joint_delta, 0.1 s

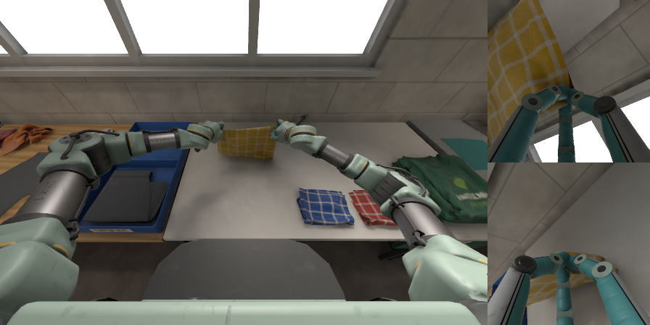R joints 58 33 -65 92 36 -63 -120, 719 -161 1028, 85 15 -51, -46 -27 -85, 1, tips 0 -7 144, -2 4 145, -15 -1 145. L joints 79 30 -98 91 35 -60 3, 720 118 1031, 85 -14 -52, 21 97 8, 0, tips 0 4 147, 8 -1 147, -7 -9 147. Torso joints 469. Base. Head 0 49. Camera 106 0 1502, 66 0 -75, 0 -100 0

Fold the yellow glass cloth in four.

R455509509530451502521520t500517489i478482477m530491480 L461513508531449484531532t500477484i468514475m528522475 B500500500
